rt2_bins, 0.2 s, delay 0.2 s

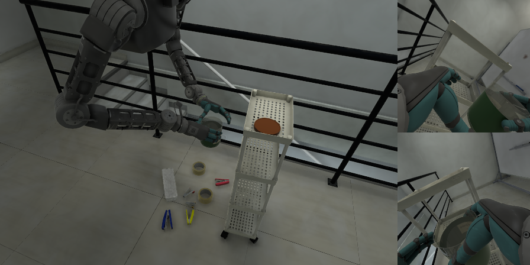R 298 -33 742, 29 79 -54, 94 -35 0, 93, tips 15 -10 124, 21 98 125, 4 98 125, -13 95 122. L 288 64 712, 33 -88 -35, -94 -34 -6, 96, tips 15 24 116, 21 -118 117, 4 -119 117, -13 -120 114. Base. Camera 530 -891 1491, -24 72 -66, 94 34 3

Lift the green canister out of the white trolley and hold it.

0 130 131 131 127 128 134 48 128 128 128 128 128 128 128 128 128 128 128 128 129 126 128 128 128 126 0 128 128 128 128 128 128 128 128 128 128 128 128 128 128 128
